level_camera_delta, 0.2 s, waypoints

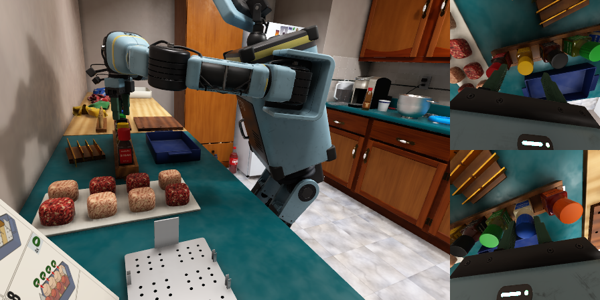R -439 232 1071, 0 100 3, -28 -3 96, 36. L -346 187 858, 0 100 1, 4 -1 100, 72. Base. Camera 378, 2 32 95, 100 -7 0

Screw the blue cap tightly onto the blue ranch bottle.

R500501499499559503494 L500500500 B500500500
